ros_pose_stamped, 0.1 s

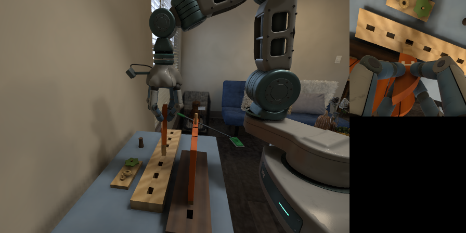R 457 -142 221, 0 0 -100, -46 -89 0, 18, tips 0 -18 155, 18 0 156, 0 19 156, -19 0 157. Base. Camera 374 371 405, 9 -94 -34, -100 -10 1
pose: {position: {x: 0.4567, y: -0.1419, z: 0.2208}, orientation: {x: -0.972, y: 0.234, z: -0.002, w: 0.001}}
gripper: {position: 0.0180}
thumb: {thumb_x: 0.0000, thumb_y: -0.0184, thumb_z: 0.1554}
index: {index_x: 0.0183, index_y: 0.0000, index_z: 0.1560}
middle: {middle_x: 0.0000, middle_y: 0.0187, middle_z: 0.1561}
ring: {ring_x: -0.0186, ring_y: 0.0000, ring_z: 0.1566}
base: {forward: 0.0000, left: 0.0000, turn_left: 0.000}

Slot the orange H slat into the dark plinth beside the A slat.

pose: {position: {x: 0.4412, y: -0.1376, z: 0.2225}, orientation: {x: -0.989, y: 0.148, z: -0.002, w: 0.001}}
gripper: {position: 0.0032}
thumb: {thumb_x: 0.0000, thumb_y: 0.0019, thumb_z: 0.1431}
index: {index_x: -0.0134, index_y: 0.0000, index_z: 0.1340}
middle: {middle_x: 0.0000, middle_y: -0.0131, middle_z: 0.1341}
ring: {ring_x: 0.0151, ring_y: 0.0000, ring_z: 0.1334}
base: {forward: 0.0002, left: 0.0000, turn_left: 0.000}
